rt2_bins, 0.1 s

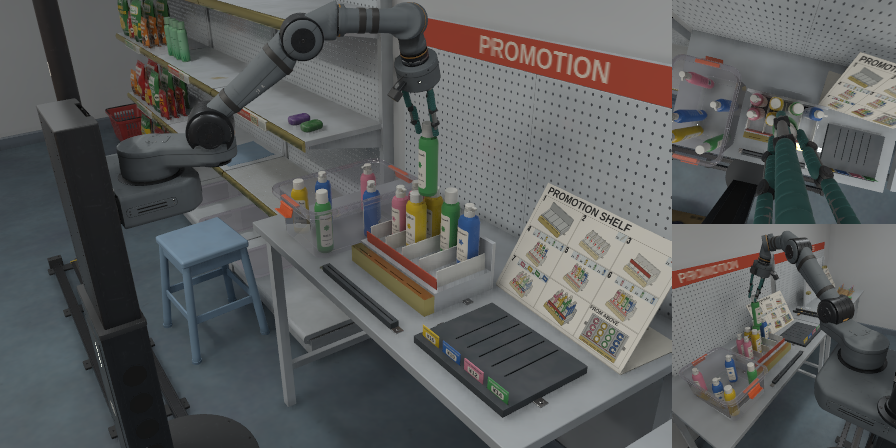R 709 -222 408, 34 16 -93, 80 -57 19, 37. Base. Camera -271 -1465 944, 44 78 -45, 86 -51 -5

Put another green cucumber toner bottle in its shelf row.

0 126 124 112 129 128 133 254 128 128 128
